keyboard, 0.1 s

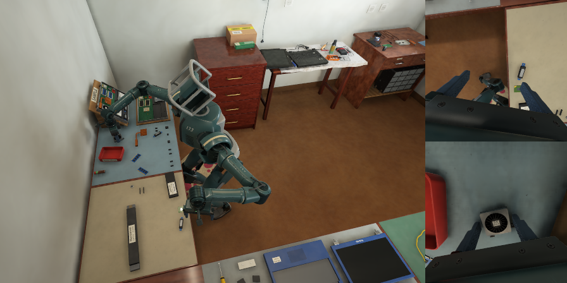R -660 1212 1115, 0 100 0, -44 0 90, 68. L -65 1086 486, 1 100 1, -99 1 11, 110. Base. Camera 1228, 0 75 66, 100 0 0

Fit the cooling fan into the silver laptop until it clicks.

R> x23
